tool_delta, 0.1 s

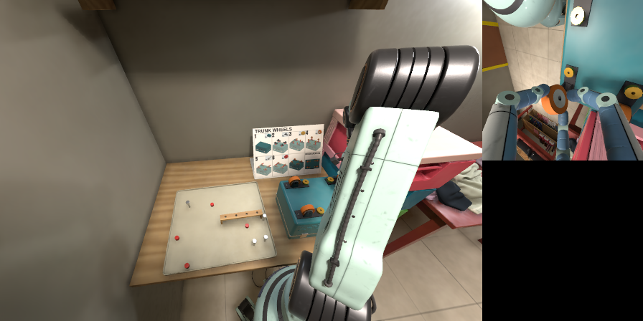R 429 478 371, 18 87 -45, 31 39 87, 38, tips 0 -32 147, 14 8 142, -28 18 147. Base. Camera 757, 0 69 72, 100 0 0

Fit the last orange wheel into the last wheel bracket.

R470509518502509542485t500511497i500500500m511485495 B500500500
